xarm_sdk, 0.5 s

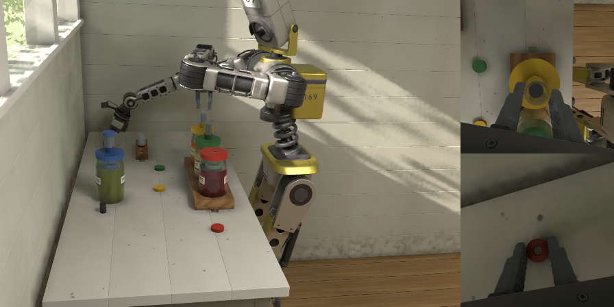R 639 -425 29, 50 -3 -87, -6 -100 0, 27. L 264 -137 266, -6 -26 -96, -97 24 0, 31. Base. Camera 518 1670 750, -19 -92 -34, -98 18 5
right.set_servo_cartesian([638.9, -424.7, 28.6, -179.9, -29.9, -3.5])
right.set_gripper_position(206)
left.set_servo_cartesian([263.7, -137.0, 265.6, -179.9, -15.3, -103.7])
left.set_gripper_position(240)
base.move(0.0, 0.0, 0.0)

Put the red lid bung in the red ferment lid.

right.set_servo_cartesian([612.1, -372.1, 95.4, -180.0, -30.1, 10.5])
right.set_gripper_position(0)
left.set_servo_cartesian([328.1, -75.5, 281.1, -179.9, -15.3, -103.6])
base.move(-0.2, 0.0, 0.0)
